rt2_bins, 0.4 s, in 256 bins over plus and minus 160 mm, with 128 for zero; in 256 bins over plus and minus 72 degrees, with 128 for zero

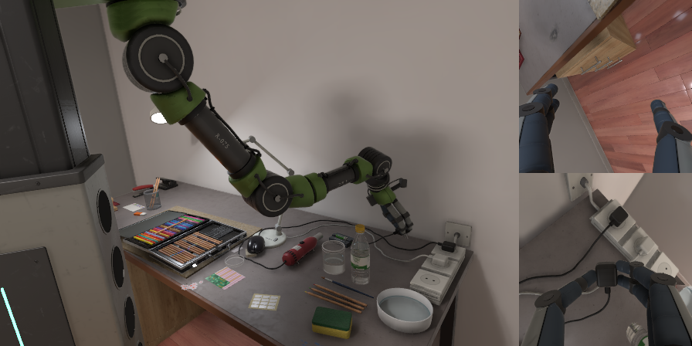R 201 -850 777, -32 -37 -87, -95 13 29, 24, tips 0 -19 144, 12 22 146, -12 22 146. L 689 273 745, 48 0 -88, -88 0 -48, 126, tips 0 75 145, 12 -74 147, -12 -74 147. Camera -607 -263 1252, 94 -19 -28, -22 -97 -9

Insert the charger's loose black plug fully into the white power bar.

0 74 148 128 139 117 157 236 128 128 128 128 128 128 128 128 128 128 128 128 128 128 128 0 128 128 128 128 128 128 128 128 128
